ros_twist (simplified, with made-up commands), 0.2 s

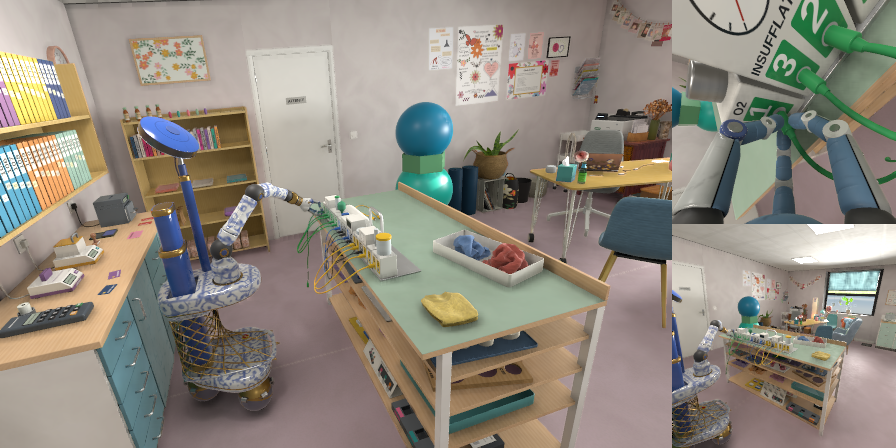R 662 347 912, 82 5 -57, -57 -4 -82, 9, tips 0 -9 144, 11 9 145, -13 7 146. Base. Camera 281 -1806 1660, 20 91 -36, 97 -24 -8

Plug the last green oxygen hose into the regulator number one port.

twist: {linear: {x: 0.000, y: 0.003, z: 0.001}, angular: {x: -1.18, y: -0.02, z: 0.08}}
gripper: {position: 0.021}
thumb: {thumb_x: 0.000, thumb_y: 0.000, thumb_z: 0.000}
index: {index_x: 0.000, index_y: 0.000, index_z: 0.000}
middle: {middle_x: 0.000, middle_y: 0.000, middle_z: 0.000}
cmd_vel: {linear: {x: 0.000, y: 0.000}, angular: {z: 0.00}}
